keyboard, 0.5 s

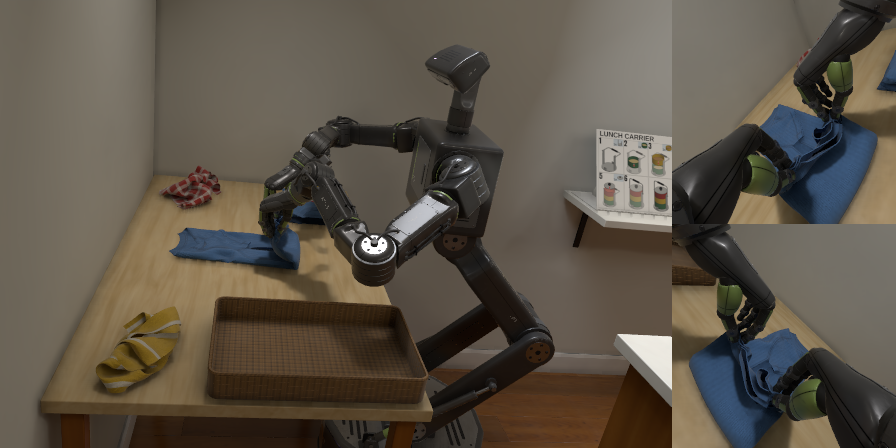R -81 626 1561, 1 99 -13, -88 -5 -47, 0, tips 16 37 125, 22 52 126, 4 53 126, -12 47 122, -28 48 109. L -77 625 1441, 0 99 13, 92 5 -39, 0, tips 16 -39 125, 19 -55 126, 7 -51 127, -12 -47 121, -28 -49 109. Base. Camera 722, 5 38 93, 99 -13 0

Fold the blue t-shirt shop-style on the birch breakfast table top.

R> a30 f2 w1 k2 e3 L> a30 f1 s1 i2 q2
